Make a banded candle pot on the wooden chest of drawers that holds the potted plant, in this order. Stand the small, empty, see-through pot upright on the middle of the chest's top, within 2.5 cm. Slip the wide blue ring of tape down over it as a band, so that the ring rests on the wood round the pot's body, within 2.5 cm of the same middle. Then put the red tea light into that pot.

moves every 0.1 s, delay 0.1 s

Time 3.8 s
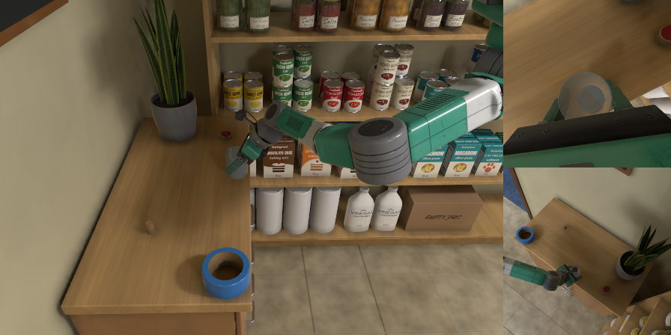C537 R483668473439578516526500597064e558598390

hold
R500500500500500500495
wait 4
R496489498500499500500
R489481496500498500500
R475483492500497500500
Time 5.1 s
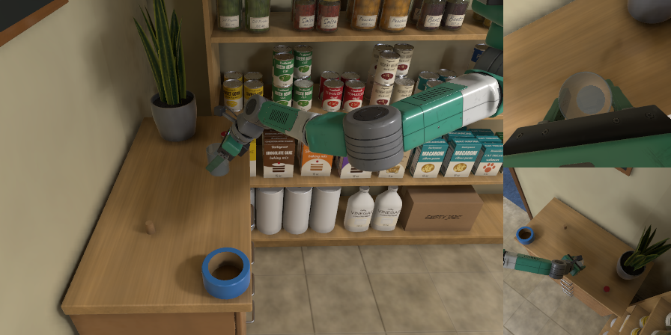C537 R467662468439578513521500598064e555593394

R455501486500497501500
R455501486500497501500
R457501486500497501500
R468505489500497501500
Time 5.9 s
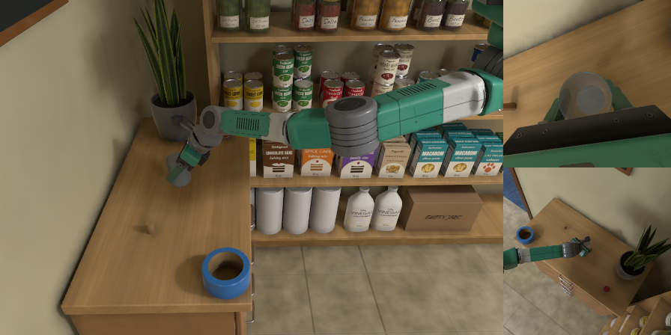C537 R442665460437577510515500599064e550597410

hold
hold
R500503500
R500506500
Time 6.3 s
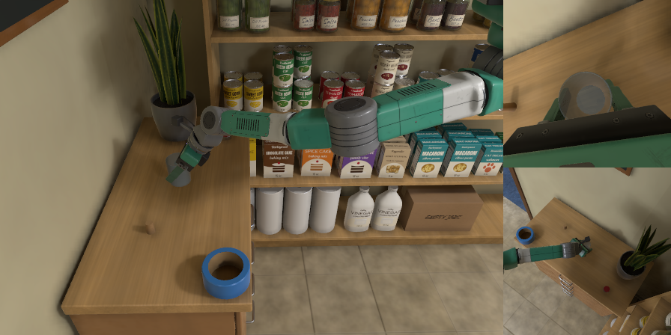C537 R442665460437577509515500599064e550597410

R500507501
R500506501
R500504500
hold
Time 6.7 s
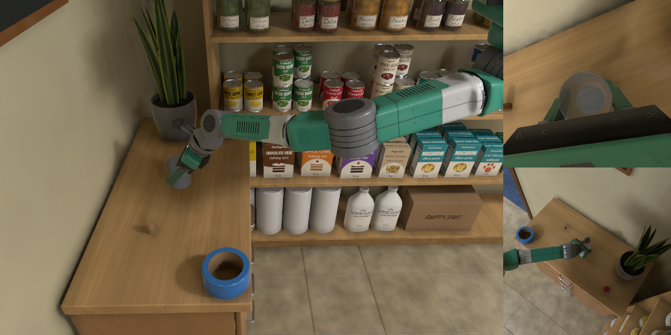C537 R442668460437577509515500599064e550599411

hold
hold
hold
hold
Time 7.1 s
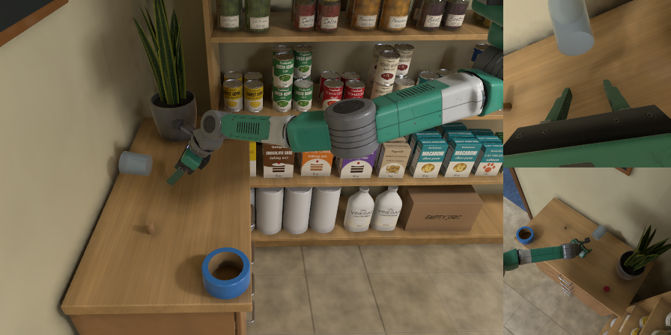C537 R442668460437577509515500599059e550599411

R500500500500500500540
R500500500500500500540
R500500500500500500540
R500500500500500499528
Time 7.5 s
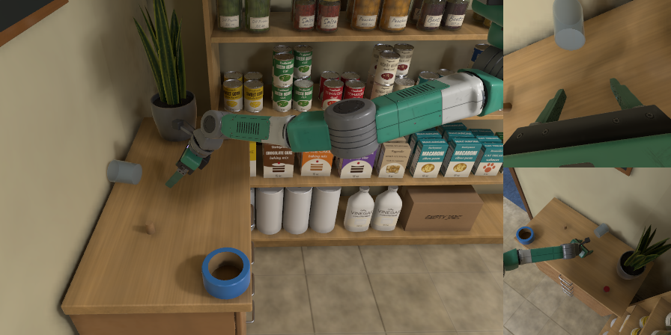C537 R442668460437577509515500599100e550599411

hold
hold
hold
hold
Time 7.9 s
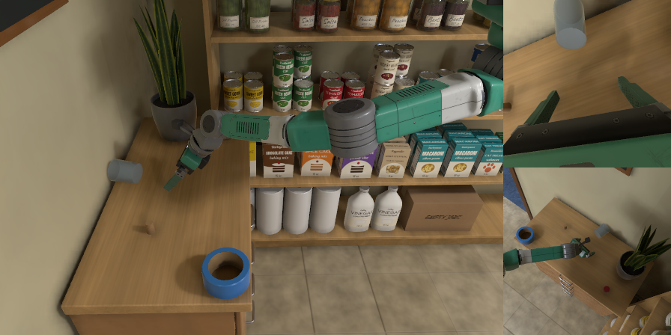C537 R442668460438578510515500599110e550599412

hold
hold
hold
hold
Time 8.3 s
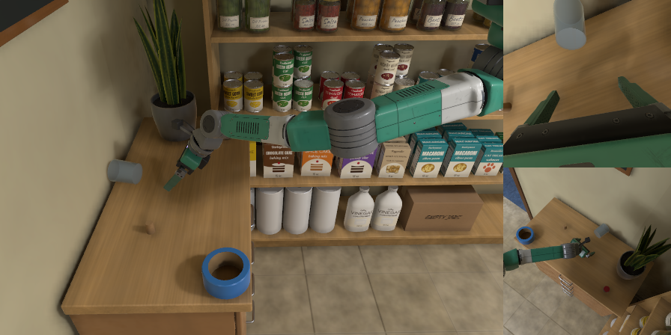C537 R442668460438578510515500599110e550599412

hold
hold
hold
hold
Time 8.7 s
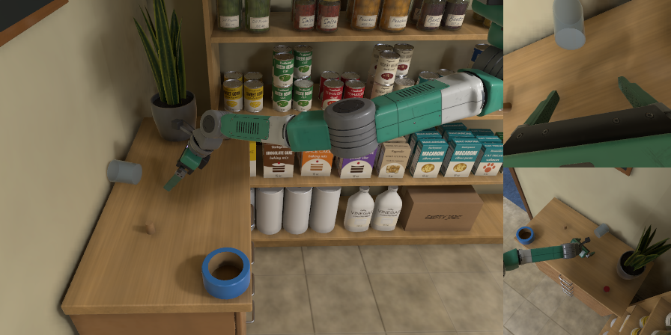C537 R442668460438578509515500599110e550599412

B501500500
B508500500
B519500500
R498499500 B525500500
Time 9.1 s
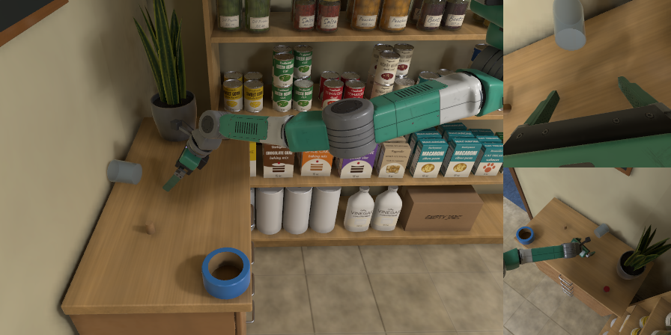C537 R440668460438578509515500599110e549599412

B518499500
hold
hold
hold
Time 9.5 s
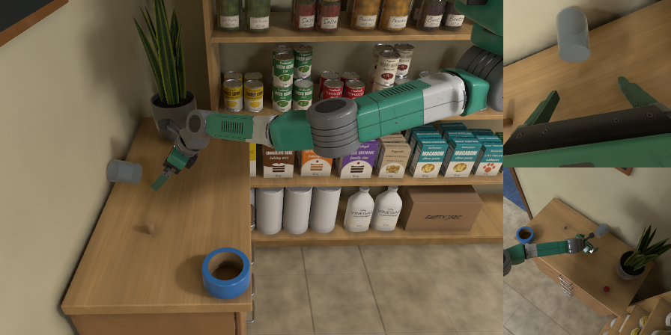C537 R433668460438578510515500599110e541599412

hold
hold
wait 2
R500499500
Re500502498
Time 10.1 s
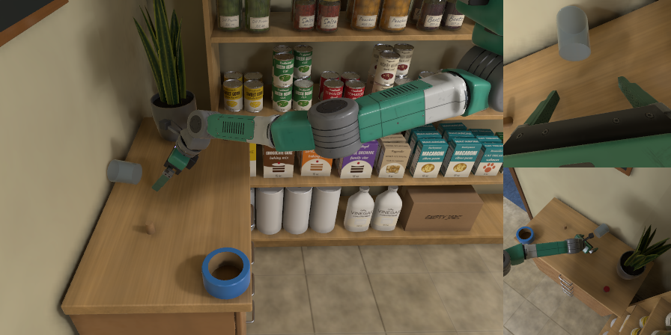C537 R434668460438578509515500599110e542599412

Re500505496
Re499507495
Re499508495
Re500509495
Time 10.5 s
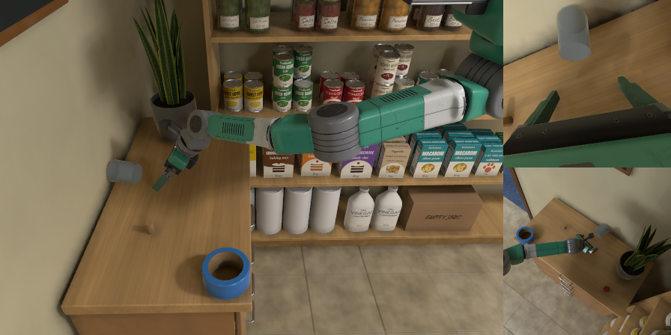C537 R434668460438578509515500599110e542600410

Re499509496
Re500509496
Re500509496
R500500500e500508497
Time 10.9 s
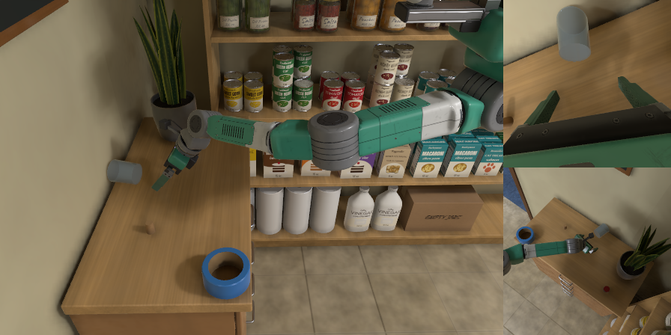C537 R434668460438578509515500599110e541605408

Re500506498
R500501500e500504499
R500501501
hold
